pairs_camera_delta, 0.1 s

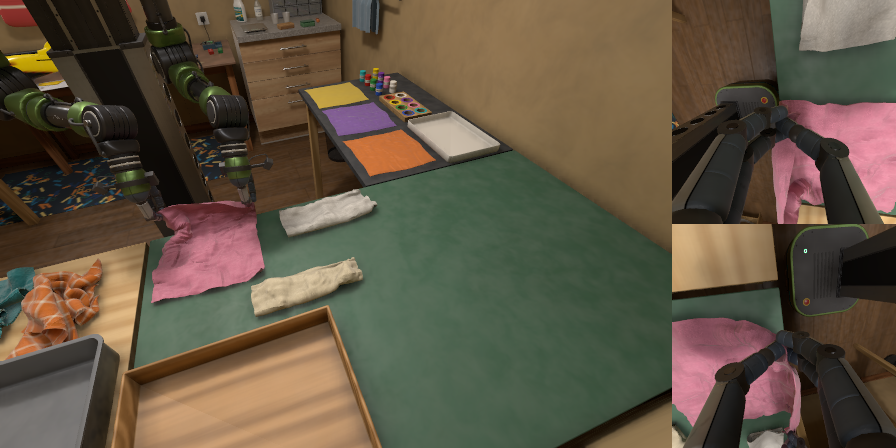R -458 -24 781, -2 60 80, -32 -76 57, 0, tips 0 -5 145, 12 0 146, -12 5 148. L -240 -67 835, -1 60 80, 16 79 -59, 0, tips 0 0 143, 12 -5 147, -12 2 146. Base. Camera 600, -4 -71 -70

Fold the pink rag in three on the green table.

R: position x=+6 y=+14 z=-15 rotation rx=+1.0 ry=-0.3 rz=+0.3 thumb thumb_x=+0 thumb_y=+27 thumb_z=-18 index index_x=+0 index_y=-20 index_z=-12 middle middle_x=+0 middle_y=-26 middle_z=-15 | L: position x=+4 y=+10 z=-11 rotation rx=+1.5 ry=-0.4 rz=+0.4 grip=+1 thumb thumb_x=+0 thumb_y=-22 thumb_z=-15 index index_x=+0 index_y=+21 index_z=-12 middle middle_x=+0 middle_y=+19 middle_z=-12 | base forward=+0 left=+0 turn_left=+0.0
